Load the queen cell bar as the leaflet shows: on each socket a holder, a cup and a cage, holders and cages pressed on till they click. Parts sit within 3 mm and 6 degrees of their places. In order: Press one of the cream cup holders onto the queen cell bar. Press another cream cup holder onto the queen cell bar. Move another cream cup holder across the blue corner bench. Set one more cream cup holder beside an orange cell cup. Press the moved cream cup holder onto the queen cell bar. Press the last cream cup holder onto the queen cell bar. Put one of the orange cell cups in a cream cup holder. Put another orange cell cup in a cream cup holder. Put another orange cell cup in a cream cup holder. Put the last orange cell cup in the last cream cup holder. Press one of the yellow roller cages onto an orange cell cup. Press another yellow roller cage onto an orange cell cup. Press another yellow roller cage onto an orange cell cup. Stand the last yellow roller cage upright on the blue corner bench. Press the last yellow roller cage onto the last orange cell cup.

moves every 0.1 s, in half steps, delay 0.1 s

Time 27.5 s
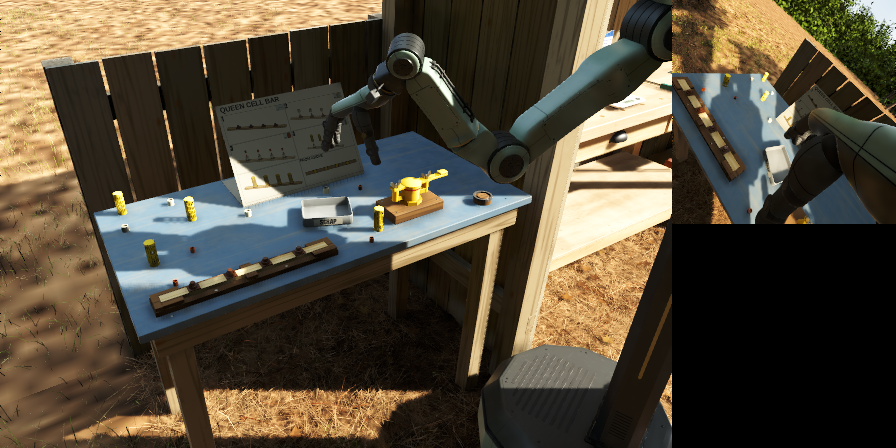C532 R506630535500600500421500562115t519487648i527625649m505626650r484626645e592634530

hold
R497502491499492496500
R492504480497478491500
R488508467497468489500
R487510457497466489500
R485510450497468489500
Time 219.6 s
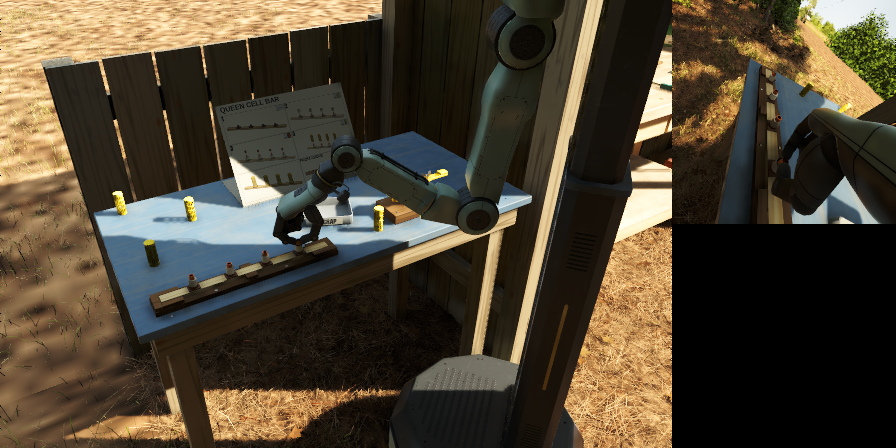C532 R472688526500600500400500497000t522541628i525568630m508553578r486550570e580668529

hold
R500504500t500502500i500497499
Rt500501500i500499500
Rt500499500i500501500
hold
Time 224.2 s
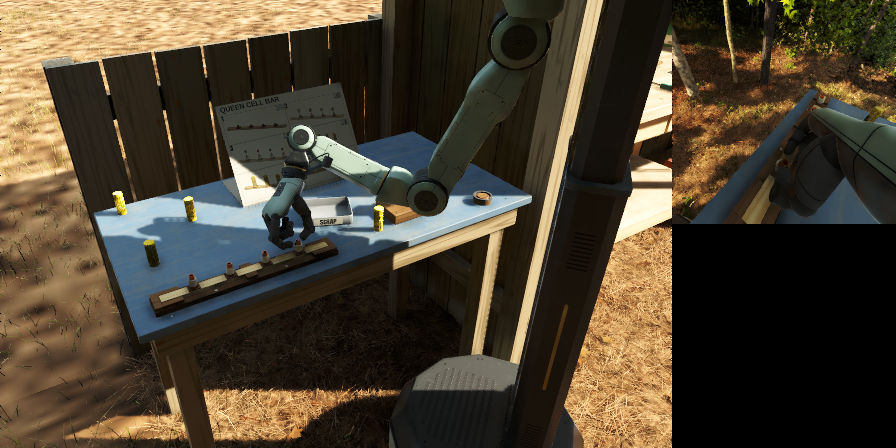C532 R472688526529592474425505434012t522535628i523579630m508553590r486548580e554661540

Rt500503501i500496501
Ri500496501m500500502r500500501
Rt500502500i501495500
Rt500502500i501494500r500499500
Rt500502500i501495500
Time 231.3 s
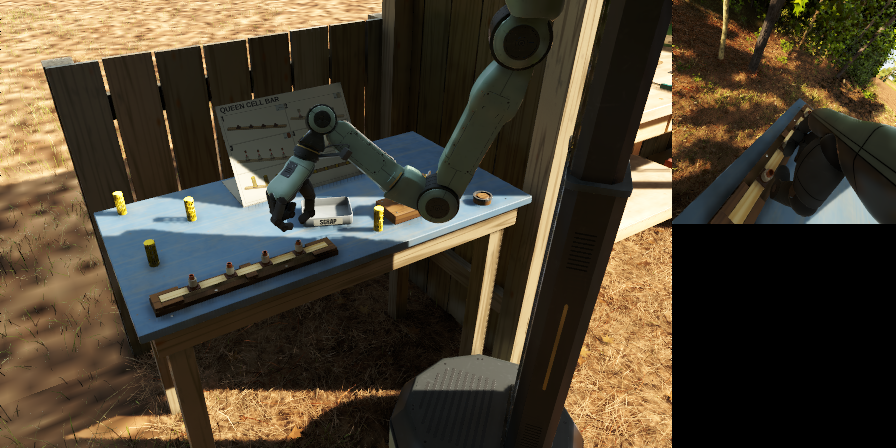C532 R472675526507600496424502435007t522537628i524576630m508552590r487549579e559663536

Ri500500501
Rt500496506i499504506m499500505
Rt500483516i499519517m498506526
Rt499466520i501536519m498533551
Rt500462514i503539511m500560552
Rt498470505i503527502m502561533
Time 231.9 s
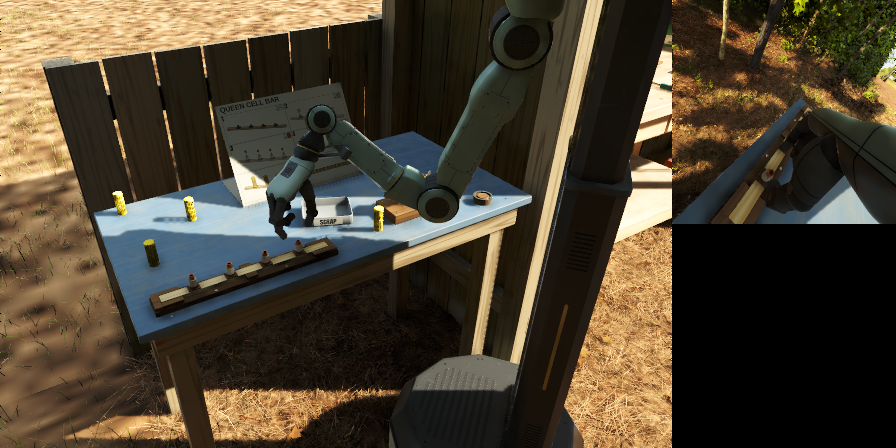C532 R472675526507600496424503435054t522513647i524605650m507567630r487549579e559663536

Rt498483499i506510500m501542510
Rt498491498i505506499m501521500
hold
hold
hold
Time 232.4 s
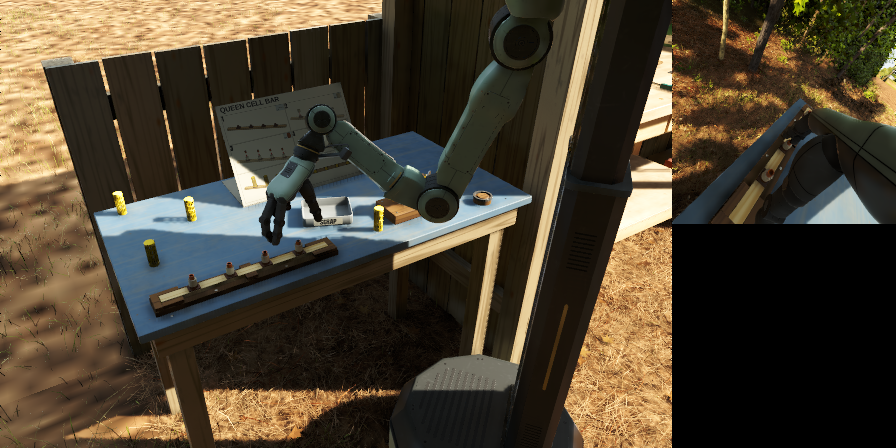C532 R472675526507600496424503435115t520488648i530625649m508625650r487549579e559663536

hold
R500490500e500492500
R500476500e500476500
R500462500e500462500
R500452500e497456500
R500446500e496456501
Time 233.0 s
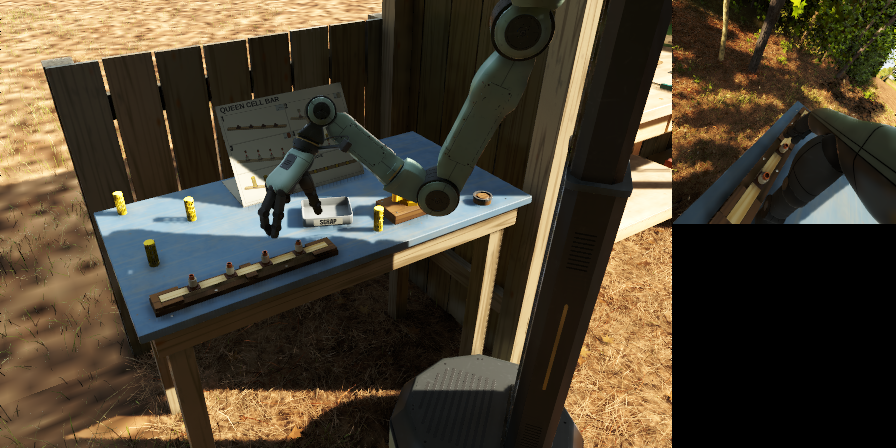C532 R472669526507600496424503435115t520487648i530626649m508625650r487549579e559658536

R500452500e497458500
R499460501e500460500
R500462500e500460500
R500462500e501460499
R500470500e507462499
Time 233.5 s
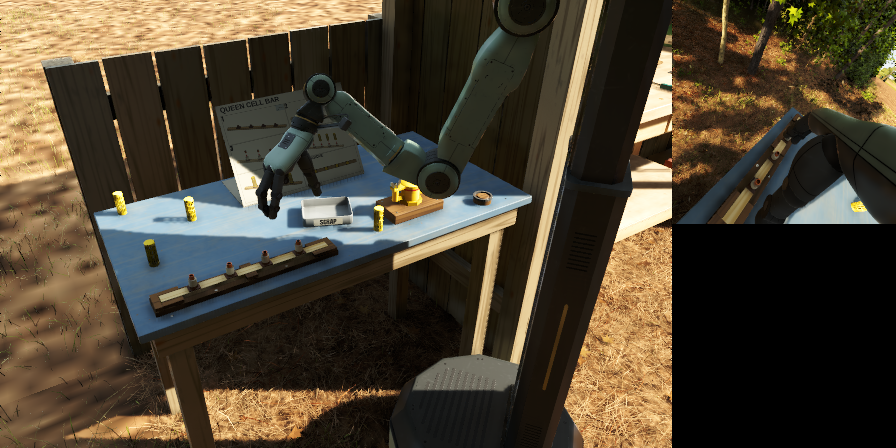C532 R472656526507600496424503435115t520487648i530626649m508625650r487549579e558646536

R500484500e507474499
hold
hold
hold
hold
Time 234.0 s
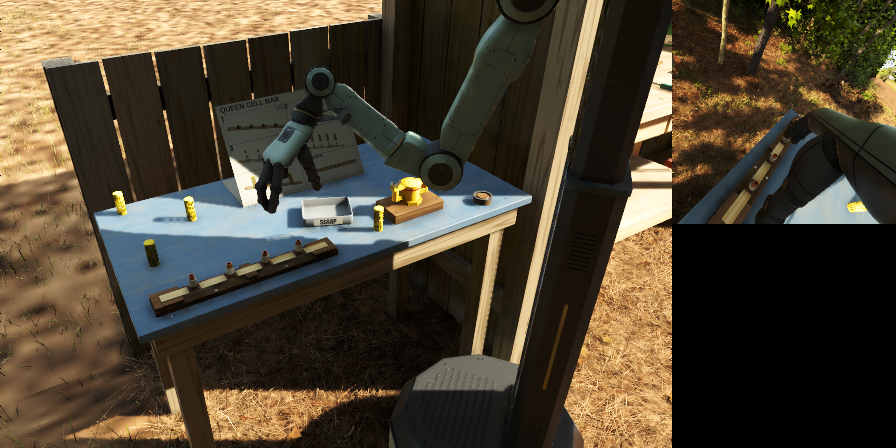C532 R472653526507600496424503435115t520487648i530626649m508625650r487549579e559641536

R522506515501500501500i500499500m500499500
R545514529503502503500t500503501i500496501m500495500
R564522541t500507501i501493501m500492500
R576526549501502501500t500510501i501491500m500489500
R580528551501502501500t500511500i500490500m500489500
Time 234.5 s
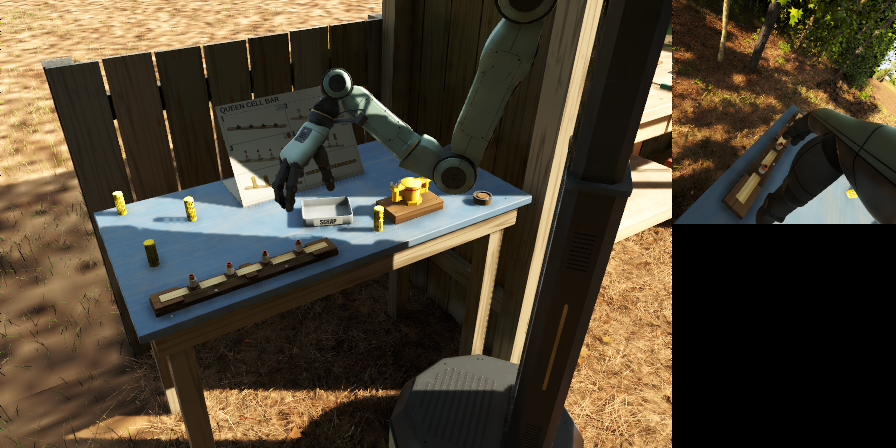C532 R483657533505600497423502436108t520492649i531620650m508619649r487549579e568643536

R580526551501502501500t500510500i500490500m500489501
R580528551501500501500t499510500i500490500m500489500
R580528551503500500500t499511500i500489500m500489500
R580528551503502500500t500512500i500489500m500489500
R578530552503502500500t500510500i500489500m500489500
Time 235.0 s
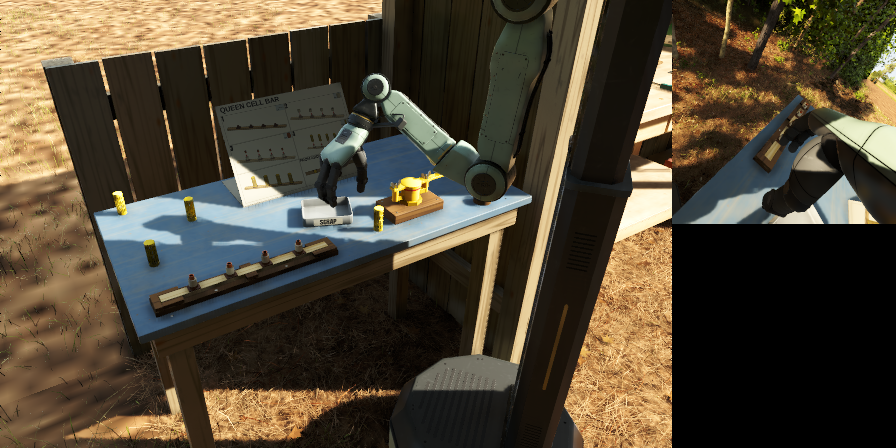C532 R505664547502600498422500437074t519509649i531603650m508602650r487549579e587646531

R578532552503502500500t500510500i500489500m500489500
R574534548504502501500t500509500i500495500m500495500
R557530536t500502500i500495500m500496500
R538524525t500502500i500497500
R518518513501500499500t500499500i500499500m500499500
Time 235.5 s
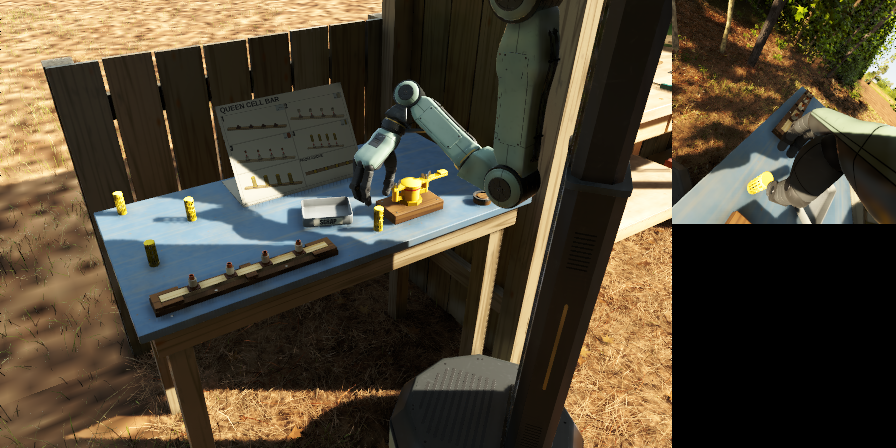C532 R524673559499600499421499439050t519520649i531590650m508590650r487549579e597646521

R506510506t500505499i500498499m500498499r500500499
Rt500501500i500499500m500499500r500500501
R500500500501500499500t500501500
Rt500504500i500498500m500498500r500500499
Rt500501500i500499500m501500500r500499500
